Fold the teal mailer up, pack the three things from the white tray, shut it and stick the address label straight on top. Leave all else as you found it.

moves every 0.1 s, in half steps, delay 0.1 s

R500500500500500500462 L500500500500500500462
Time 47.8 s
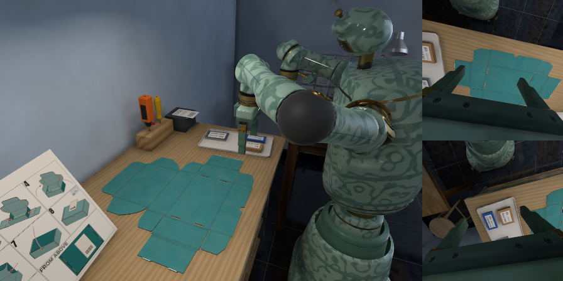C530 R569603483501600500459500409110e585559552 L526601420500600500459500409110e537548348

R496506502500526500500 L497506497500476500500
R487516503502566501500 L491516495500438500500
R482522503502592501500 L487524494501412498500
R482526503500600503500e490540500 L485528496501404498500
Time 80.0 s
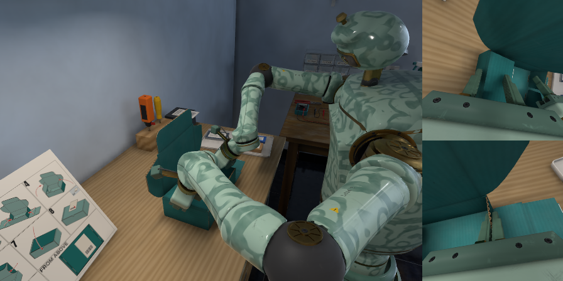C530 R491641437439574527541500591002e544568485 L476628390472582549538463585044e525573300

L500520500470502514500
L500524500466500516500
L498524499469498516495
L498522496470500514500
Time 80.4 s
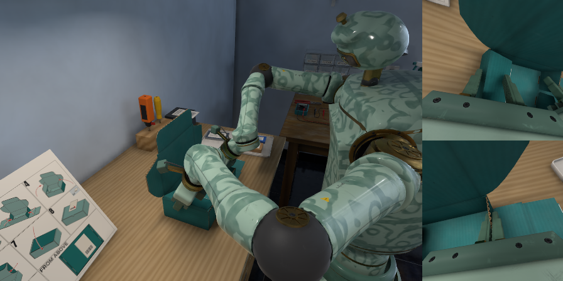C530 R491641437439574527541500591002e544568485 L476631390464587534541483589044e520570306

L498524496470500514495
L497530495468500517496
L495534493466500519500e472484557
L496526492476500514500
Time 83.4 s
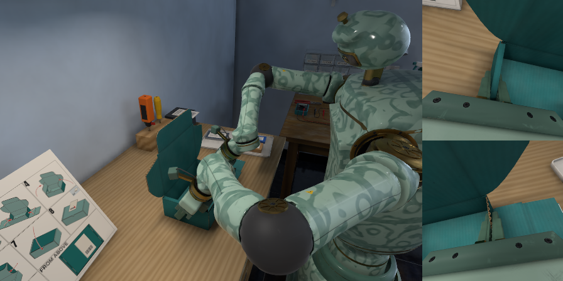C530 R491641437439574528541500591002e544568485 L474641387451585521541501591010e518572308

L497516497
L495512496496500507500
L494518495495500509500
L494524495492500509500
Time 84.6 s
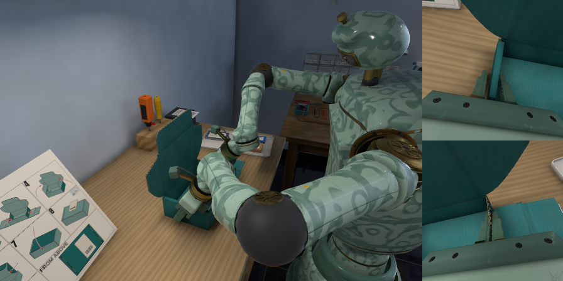C530 R491641437439574528541500591002e544568485 L474642387451585518542505590019e517571310

hold
L497508500505498504497
hold
L496508499503498503497
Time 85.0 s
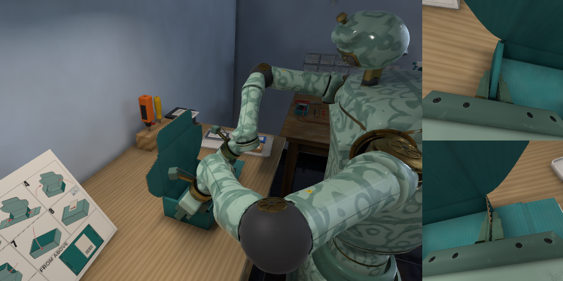C530 R491641437439574528541500591002e544568485 L474641387452585522542500591013e518572308

hold
L497508500500500503497
hold
hold
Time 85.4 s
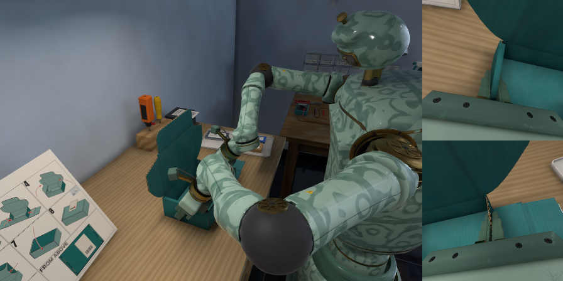C530 R491641437439574528541500591002e544568485 L474641387451585522541500591009e518572308

R498508499503498505528 L499508502503500503495
R501502498e499486486 L499508502503500503495
R514486493e501464480 L499508502503500503495
R531468487e505448478
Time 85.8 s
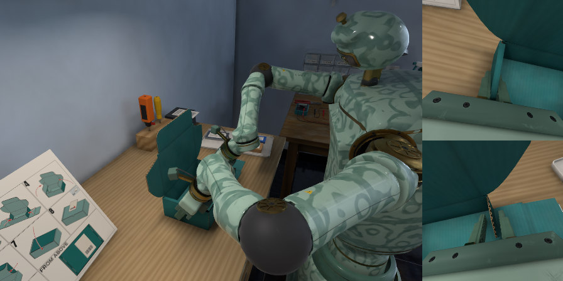C530 R491641437439574527541500591030e544567484 L474641387451585522541500591009e518572308

R547450487500502500500e513432485
R557444497495502493470
R564454529489500478500
R566470564484498463500
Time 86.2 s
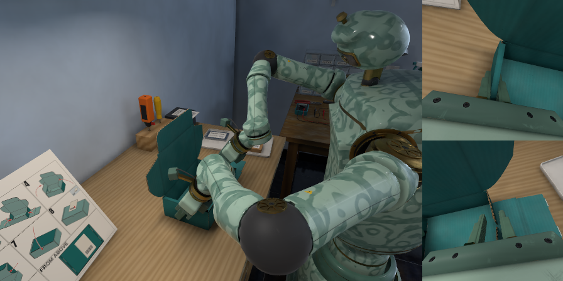C530 R502630436441576526541501591000e548553487 L474641387452585522541500591009e518572308

R560494591481494448500
R553518603478488438500
R545540606475484433500
R537556600475484436500
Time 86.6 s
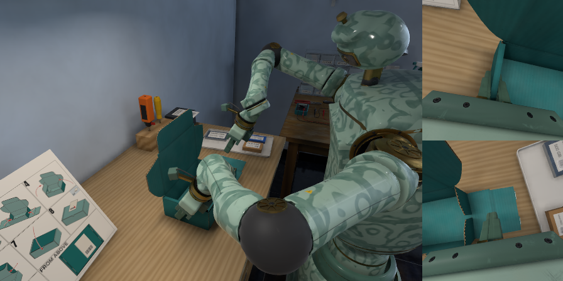C530 R514630455473595512535498594000e561557514 L474641387452585522542500591009e518572308

R526570573484488450500
R516578544495496468500
R508562519
R502540507501500496500
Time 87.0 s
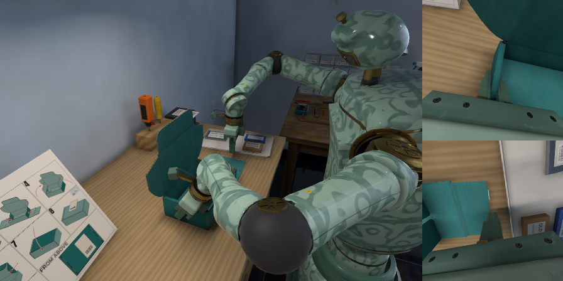C530 R519645468504600502529497596000e563566519 L474641387452585522542500591009e518572308

R499520502
hold
L497508500500500503500
hold
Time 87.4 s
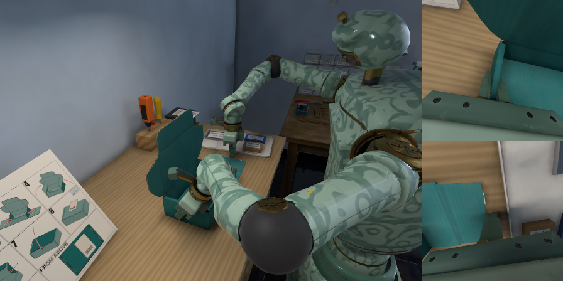C530 R519648468504600502528497596000e562568519 L474641387452585522542500591009e518572309

hold
R499502492
R500498484
R498496483
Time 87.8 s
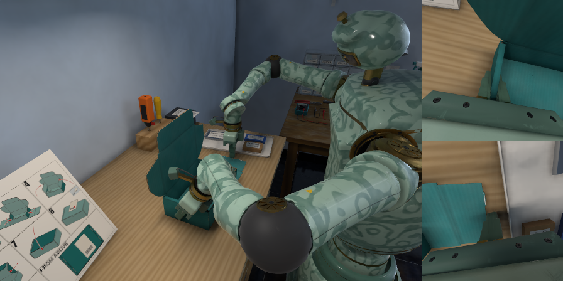C530 R519648468504600502528497596000e562567518 L474641387451585522542500591009e518572309

R496496486499500502500
R496496489501500511500
R496494489501498524500
R496490489503498534500
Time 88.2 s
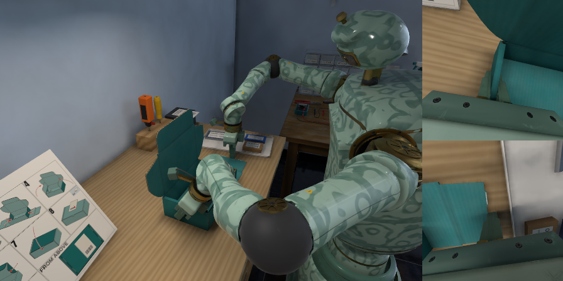C530 R519647467500600504529496596000e562567519 L474641387452585522542500591009e519572308

R496486489502498538500 L500508503
R495484488500498541500
R493484486494502542500
R493484484489514535500
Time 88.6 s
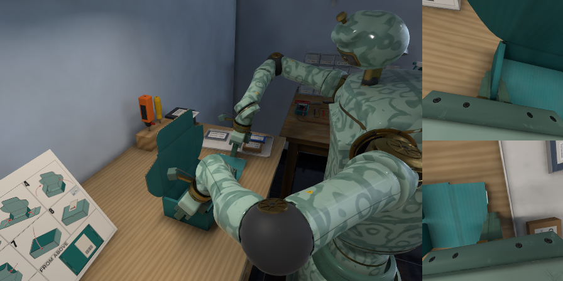C530 R519645466477597507529500596000e566566522 L474641387452585522542500591009e519572308

R492486481484528529500e506510508
R492488478481534520500
R492488475477532515500
R487480466473520511500
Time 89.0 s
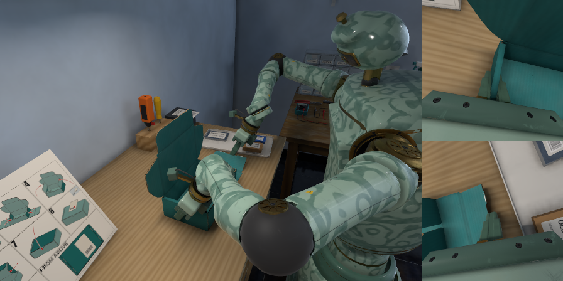C530 R518642465458591506548517586000e568568525 L474641387452585522542500591009e519572308

R480472452470504509500
R473464439471488507500
R468464438473480504510
R458458453472478503507
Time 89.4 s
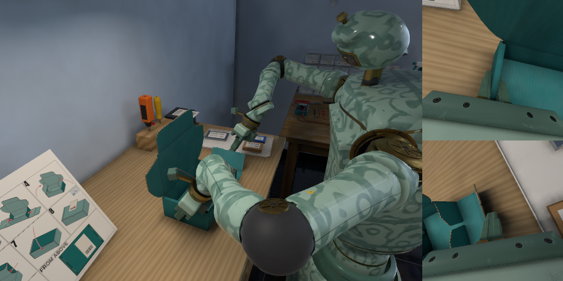C530 R515637457454589492550533580000e569570526 L474641387452585522542500591009e519572308

R451460465472478503509
R455476473473484504500
R467492478475490505540e503522503
R480506481478494505540
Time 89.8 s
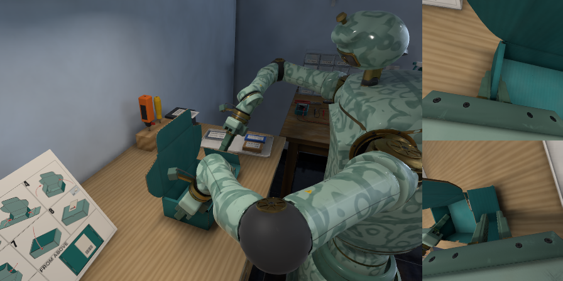C530 R506629448456584467537550578034e570575527 L474641387451585521540500592009e518572309

R485510480481498508532
R488510480481500508500
R488504477482500509491
R487498471
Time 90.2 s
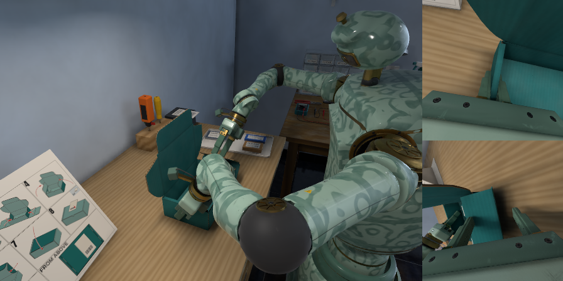C530 R503631444453576455533563571080e571581528 L474641387451585522541500591009e518572309

R485496467500500503482
R485494467512504502500
R485496467523510503494
R486498470532514505500
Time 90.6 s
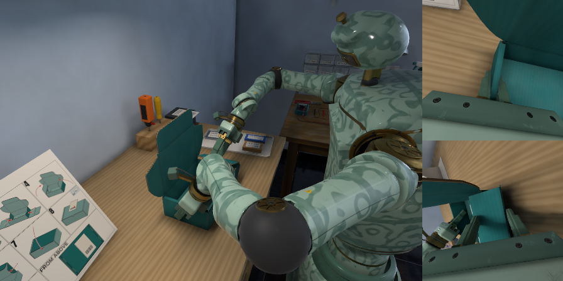C530 R501630438451575456532563571057e567581524 L474641387452585522542500591009e518572308

R486498473536514506493
R489502476537512502500
R491502480534510499500
R495502488521506499500
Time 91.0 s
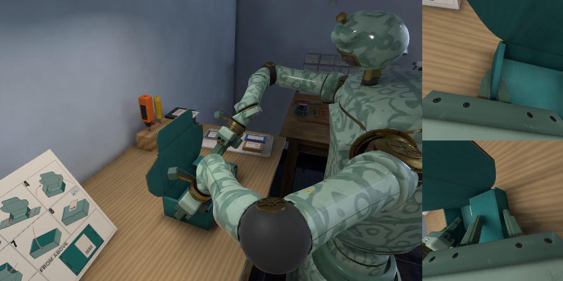C530 R498630433445581479537546581044e555572510 L474641387451585522542500591009e518572309

R498502496510502500500
hold
hold
R500510500514500493500e489480473
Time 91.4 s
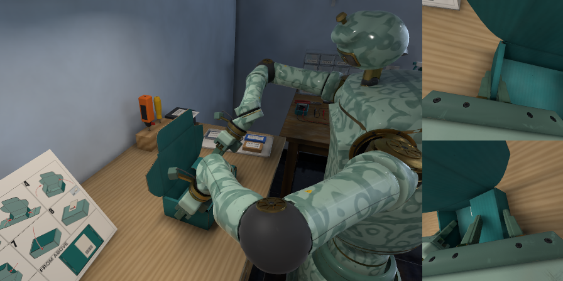C530 R497630431444582489539537584044e552568504 L474641387452585522542500591009e518572308

R500520500529500487500
R500522500535500485500
R500522503533500485494
R502520504531502487500
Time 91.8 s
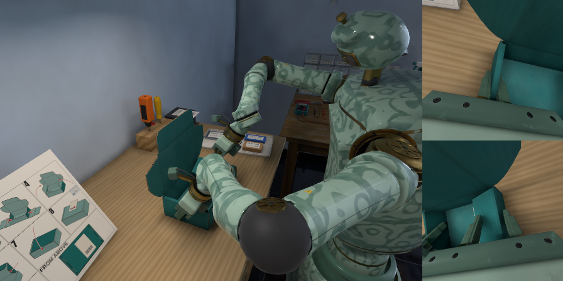C530 R497633431450587503541521589044e548564495 L474641387452585522542500591009e518572309

R502522504531500487496
R502528504536500488500
R502532507536500488500
R502524507525500492500
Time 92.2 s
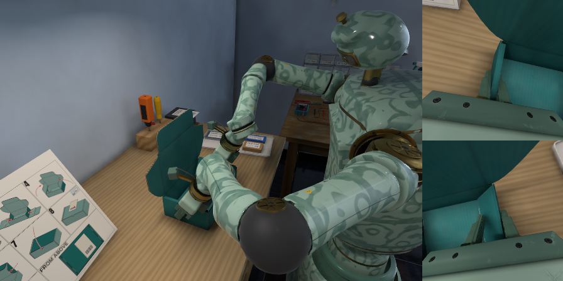C530 R498639432459587527541491591035e544561478 L474641387452585522542500591009e518572309

R502514504510500498490
R502510504497500503490
R501510498491500505490
R501508498488500505500
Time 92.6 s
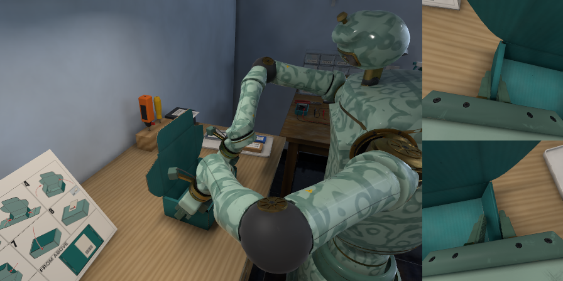C530 R498640434460586532541485590028e544561477 L474641387452585522542500591009e518572309

R500506500486500507490
R499508502488500511500
R499510507491500514500
R501518508498502509503
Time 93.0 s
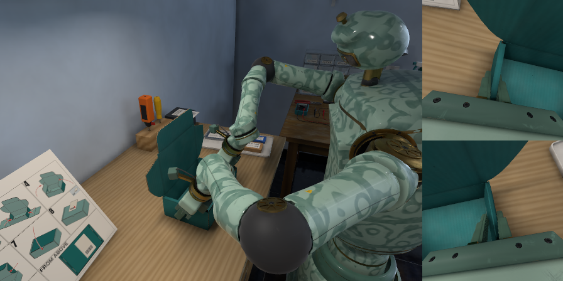C530 R498640434454586523541497591019e545562483 L474641387452585522542500591009e518572308

R499524507
R499522504
R499524504502500501478
R499520504
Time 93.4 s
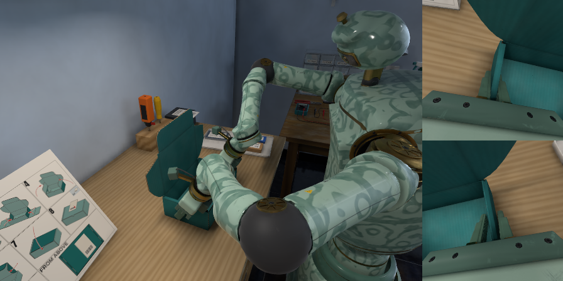C530 R498642434451584522542500591022e545564484 L474641387452585522542500591009e518572309

R497514503
R496508502
R496504502
hold
